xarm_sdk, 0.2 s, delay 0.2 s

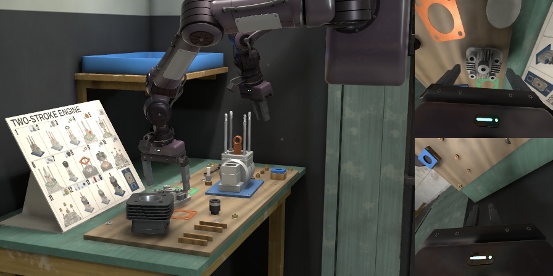R 428 -458 185, -19 -30 -93, 86 -52 0, 22. L 553 45 62, -4 -21 -98, 99 -17 0, 107. Base. Camera -112 1535 475, 34 -92 -17, -94 -35 0
right.set_servo_cartesian([428.2, -458.2, 185.2, -179.8, 20.8, 59.0])
right.set_gripper_position(170)
left.set_servo_cartesian([552.5, 45.4, 62.4, -179.8, 12.1, 80.5])
left.set_gripper_position(827)
base.move(0.0, 0.0, 0.0)

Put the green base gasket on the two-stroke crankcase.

right.set_servo_cartesian([428.2, -458.1, 185.2, -179.7, 20.8, 59.0])
left.set_servo_cartesian([551.7, 44.0, 44.8, -179.8, 12.1, 80.5])
base.move(0.0, -0.1, 0.0)
